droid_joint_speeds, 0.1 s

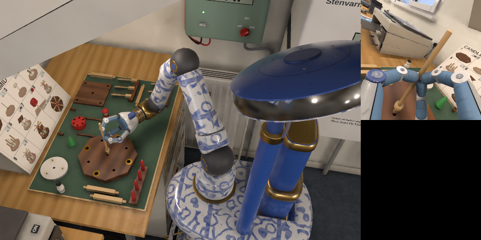R joints 54 40 13 123 83 83 -71, 494 -58 947, 63 77 0, 77 -63 -2, 4, tips 0 -13 133, 6 5 133, -6 5 132. Torso joints 448. Base. Camera 52 721 2062, 12 -63 -77, -98 -19 0

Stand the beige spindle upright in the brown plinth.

[-0.02, 0.07, 0.01, -0.05, 0.02, -0.02, -0.08, 1.00, 0.000, 0.000, 0.000, 0.000, 0.000, 0.000, 0.000, 0.000, 0.000, 0.000, 0.000, 0.000, 0.00]
